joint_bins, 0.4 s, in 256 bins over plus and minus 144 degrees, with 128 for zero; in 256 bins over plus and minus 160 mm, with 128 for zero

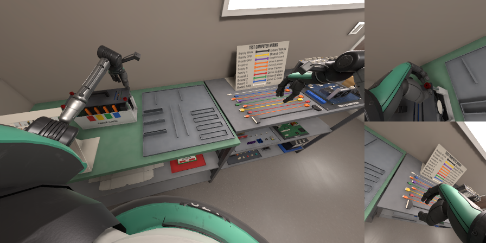R joints 51 38 -28 83 49 -79 3, 609 -274 236, 0 -1 -100, 96 27 -1, 28, tips 15 25 124, 24 68 125, 7 68 125, -10 40 66, -21 39 60. L joints 35 46 -13 83 21 -84 45, 559 488 185, 0 1 -100, -72 -70 -1, 23, tips 15 -28 124, 23 -66 126, 6 -66 125, -10 -40 66, -21 -39 59. Torso joints 368. Base. Head 17 49. Camera 85 22 572, 61 19 -77, 28 -96 -1

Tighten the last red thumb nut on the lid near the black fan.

128 128 128 128 128 128 128 73 128 128 128 128 128 128 128 128 128 128 128 128 128 128 128 143 115 124 107 107 110 160 29 128 128 127 128 134 128 128 134 128 128 128 128 128 128 128 128 128 128 128 128 128
